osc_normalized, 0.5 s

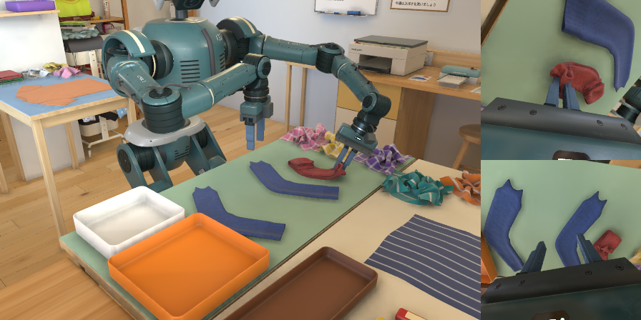R 348 -24 131, 0 0 -100, -33 94 0, 61. L 509 173 32, -29 -28 -92, -83 -40 38, 9. Base. Camera 1040 -816 565, -62 66 -42, 73 69 -1

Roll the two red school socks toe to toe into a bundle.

[0.001, -0.001, -0.003, 0.000, 0.000, 0.000, -0.11, -0.068, -0.035, 0.151, 0.166, -0.209, -0.101, 0.89, 0.000, 0.000, 0.000]
